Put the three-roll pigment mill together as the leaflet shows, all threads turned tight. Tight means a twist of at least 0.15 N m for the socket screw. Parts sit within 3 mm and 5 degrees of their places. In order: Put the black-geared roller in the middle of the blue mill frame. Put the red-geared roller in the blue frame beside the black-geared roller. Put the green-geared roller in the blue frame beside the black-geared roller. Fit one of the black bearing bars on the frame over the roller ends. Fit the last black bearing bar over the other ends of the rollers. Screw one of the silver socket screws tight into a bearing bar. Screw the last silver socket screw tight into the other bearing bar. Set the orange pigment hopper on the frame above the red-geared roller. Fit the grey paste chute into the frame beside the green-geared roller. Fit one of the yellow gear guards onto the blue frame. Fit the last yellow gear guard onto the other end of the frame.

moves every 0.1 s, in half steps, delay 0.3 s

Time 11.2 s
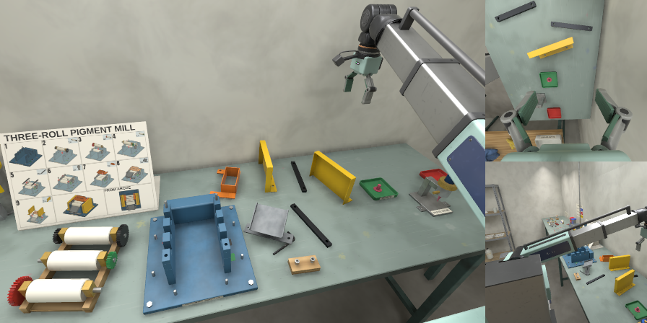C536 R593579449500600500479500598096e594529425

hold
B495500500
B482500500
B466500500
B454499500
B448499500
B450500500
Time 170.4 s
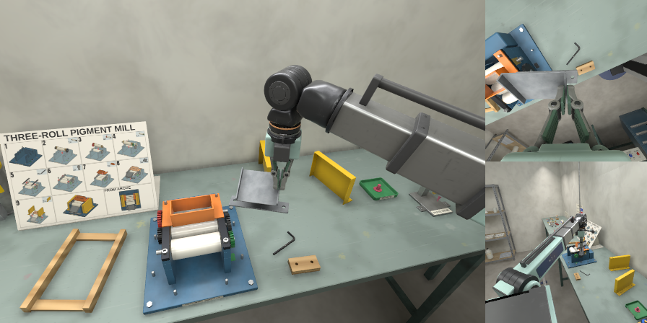C536 R518597360503600500599497483002e535545346

R407554406500466506500
R416574414499468504500
R426594426499472504500
R444610445499480504500
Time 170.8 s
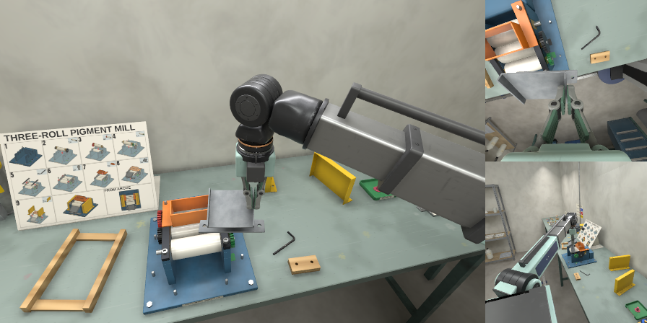C536 R501600344501600500600499504002e522549332

R461618463500486503500
R477610487499492501500
R486594506
R491572522
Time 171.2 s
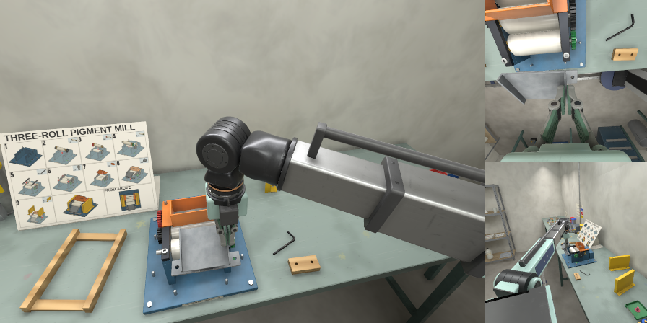C536 R490616332499600500598501519002e513564324

R495550527
R496528523
hold
hold
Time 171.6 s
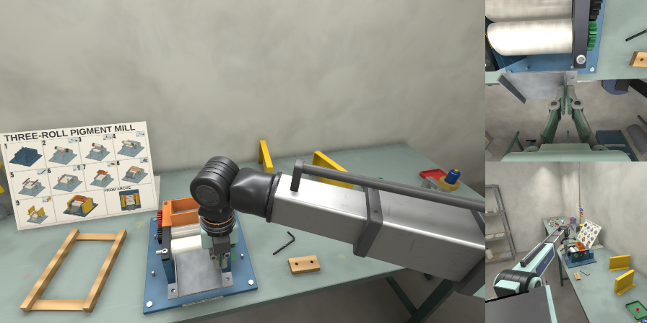C536 R487632333499600500598501522002e511575326

hold
hold
R499500501
R499502504
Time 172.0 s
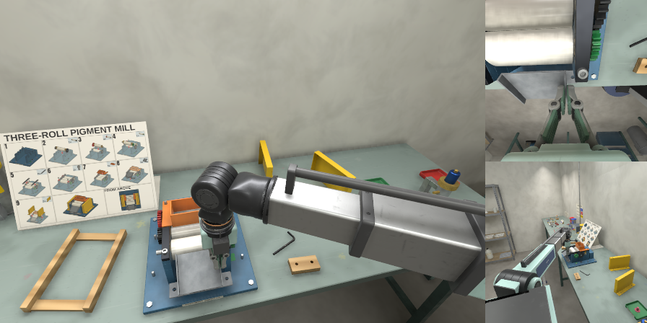C536 R487634335499600500598501522002e511577327

R498506506
R499510504
R499512501
R500512500
R500512500
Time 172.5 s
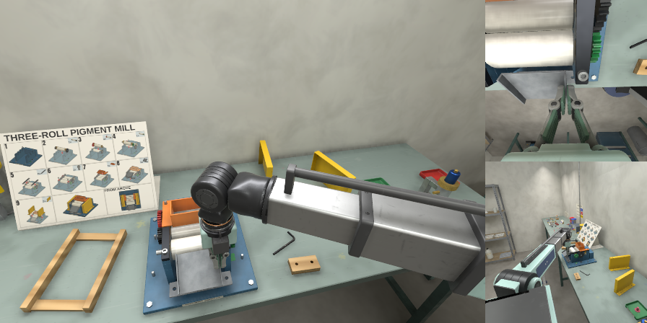C536 R486635336499600500598501522002e511578328

R500512500
R500512500
R500512500
R500512500
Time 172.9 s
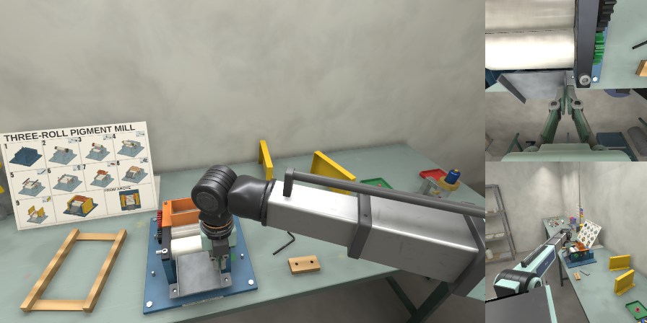C536 R486637336499600500598501522002e511580328

R500512500
R500510500
hold
hold
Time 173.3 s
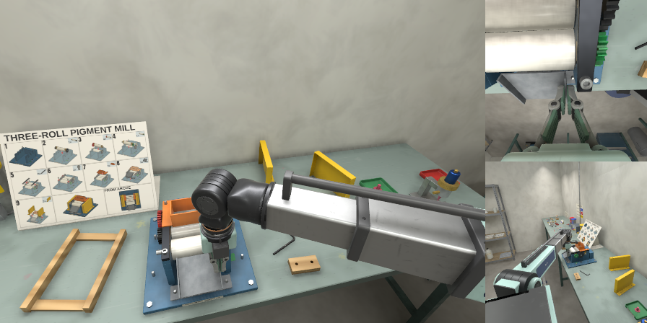C536 R486640336499600500598501522002e510582328

R500502500500500500510
hold
hold
hold
hold
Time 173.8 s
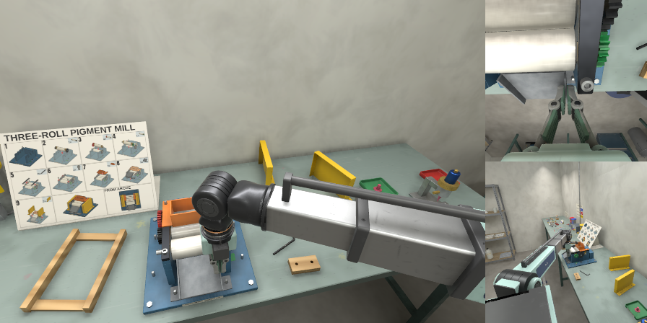C536 R486640336499600500598501522004e510582328

hold
R500482500
R500462500
R501434501
R506420502
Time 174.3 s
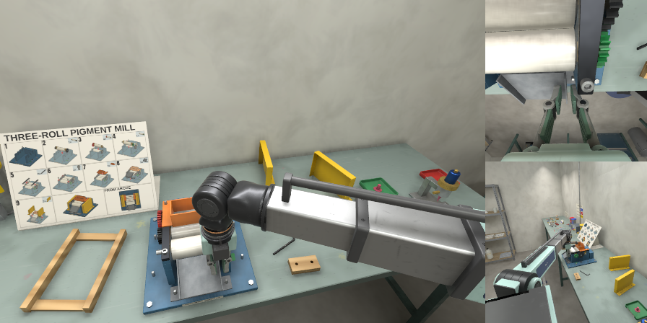C536 R486640336499600500598501522016e511582328

R515418513500498500500
R530430527
R552448549500496500500
R576466568500494500500
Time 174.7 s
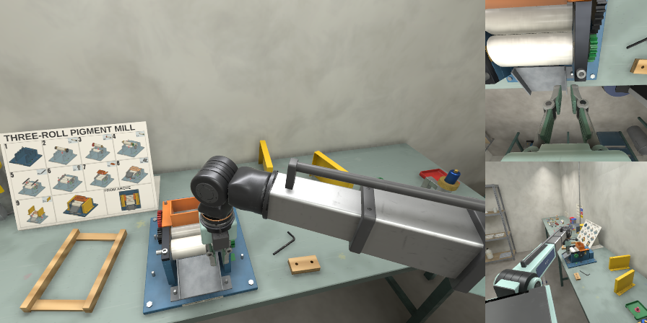C536 R487628337499600500598502522016e511572328

R591482584500492500500
R600492592500492500500
R602500593501492499500
R603502595501492499526
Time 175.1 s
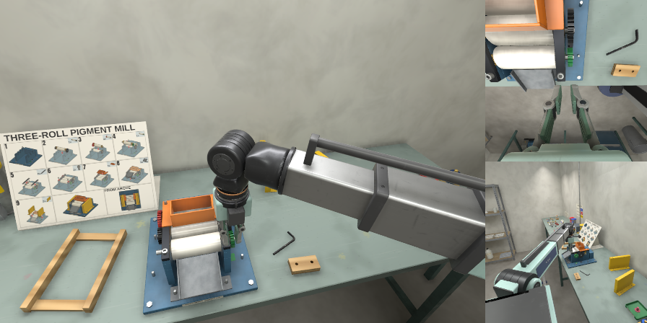C536 R498621346498600499597502525016e521566336

R605506593501492499500
R603506595501492499500
R603508595501492499500
R603508595501492499500
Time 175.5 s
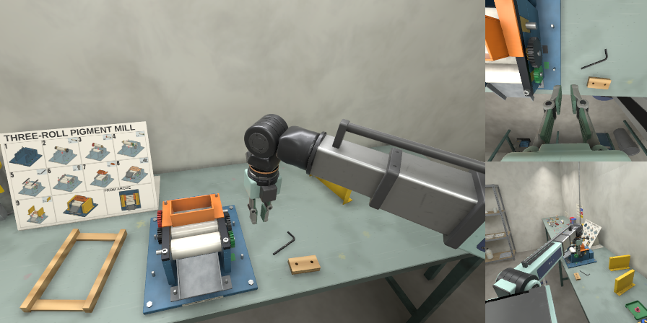C536 R515621362498600499596502530024e537566349

R603508595501492499500
R603506595501492499500
R603506595501492499500
R603506595501492499500
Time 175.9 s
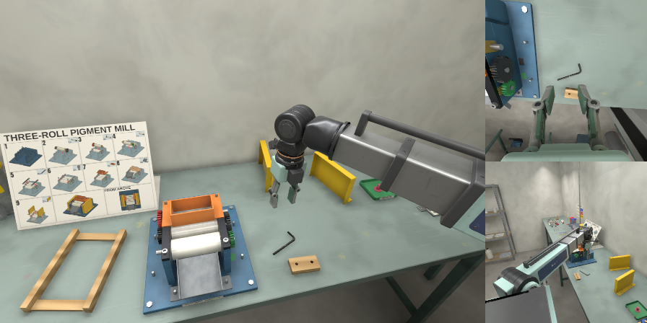C536 R532622378499600500594501534042e551567362

R605506593500492500500
R602506593500492500500
R602504593501492499500
R603502595501492499500
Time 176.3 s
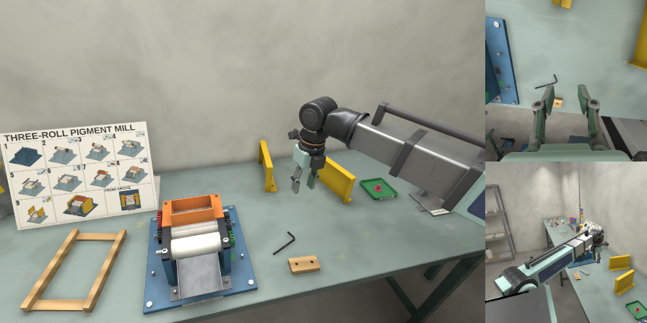C536 R549623393499600500592501538042e566568375

R603502595501492499500
R603500595501492499500
R597500589501492499500
R588498581501494499500
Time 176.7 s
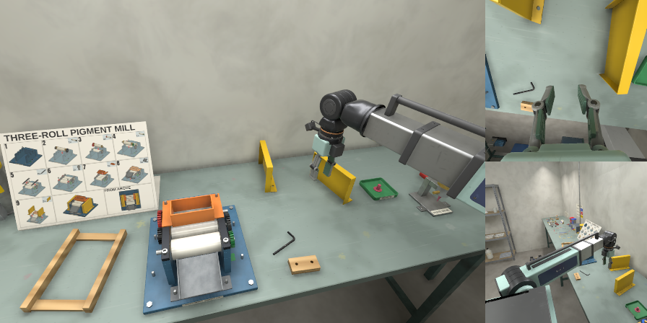C536 R566624409499600500590501543042e580568388

R572498564501494499500
R552498547
R530498527
hold
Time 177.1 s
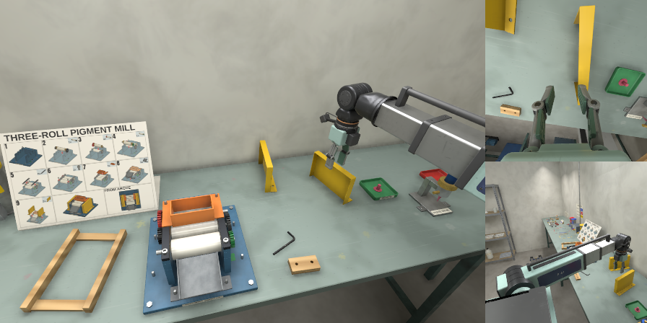C536 R581624423499600500589501546042e592568400

hold
hold
R500500500
hold
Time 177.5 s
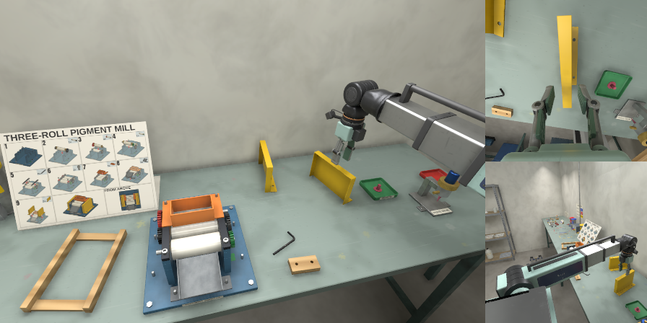C536 R585624426500600500588500547042e595568403

R500510500
R499524501
R499538501500502500500
R499542501
R500536500
hold
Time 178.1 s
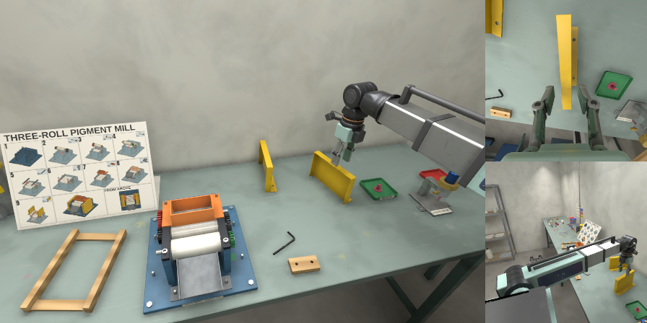C536 R585627426500600500588500547042e595571403

hold
hold
R500502500500500500474
hold
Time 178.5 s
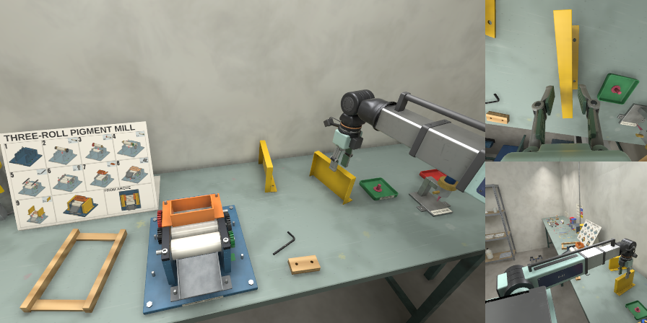C536 R585631426500600500589500546042e595574403

hold
hold
hold
hold
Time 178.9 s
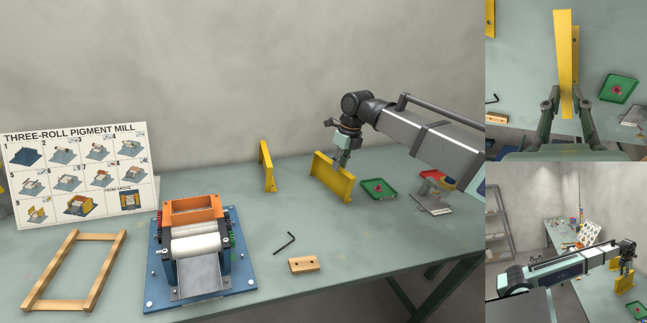C536 R585631426500600500589500546022e595574403

R499482499
R493464496
R475450483500502500500
R454448467500504500500
R426456445500506500500
R404466431500508500500
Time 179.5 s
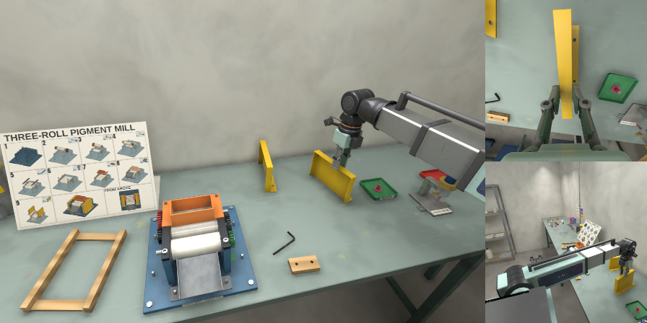C536 R584628426500600500589500546022e594571403

R392478420500510500500
R386486417500510500500
R385492416499510501500
R383494415499510501500
